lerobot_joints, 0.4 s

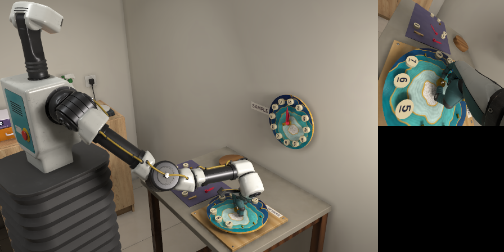R joints 27 38 52 71 -76 -80, 468 -469 836, 3 2 -100, 62 78 3, 8, tips 18 31 106, 20 64 108, 7 45 63, -10 43 56, -22 41 51. Torso joints 439. Base. Camera -479 -1153 1729, 65 64 -41, 69 -72 -4
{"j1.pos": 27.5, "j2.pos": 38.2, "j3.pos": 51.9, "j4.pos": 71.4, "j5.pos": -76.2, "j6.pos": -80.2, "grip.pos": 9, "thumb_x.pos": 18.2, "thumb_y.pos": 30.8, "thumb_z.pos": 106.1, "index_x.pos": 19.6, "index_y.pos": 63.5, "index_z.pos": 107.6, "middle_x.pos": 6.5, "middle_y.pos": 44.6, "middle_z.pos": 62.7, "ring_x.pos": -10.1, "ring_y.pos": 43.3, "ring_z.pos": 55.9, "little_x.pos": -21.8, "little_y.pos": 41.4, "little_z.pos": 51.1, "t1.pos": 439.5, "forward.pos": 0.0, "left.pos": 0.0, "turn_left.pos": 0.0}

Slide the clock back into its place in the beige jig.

{"j1.pos": 28.8, "j2.pos": 37.2, "j3.pos": 50.6, "j4.pos": 68.9, "j5.pos": -76.3, "j6.pos": -79.4, "grip.pos": 0, "thumb_x.pos": 19.8, "thumb_y.pos": 44.7, "thumb_z.pos": 99.0, "index_x.pos": 20.7, "index_y.pos": 48.9, "index_z.pos": 99.9, "middle_x.pos": 6.5, "middle_y.pos": 44.1, "middle_z.pos": 63.3, "ring_x.pos": -10.4, "ring_y.pos": 42.8, "ring_z.pos": 56.0, "little_x.pos": -21.1, "little_y.pos": 40.5, "little_z.pos": 51.9, "t1.pos": 439.6, "forward.pos": 0.1, "left.pos": -0.2, "turn_left.pos": 0.0}
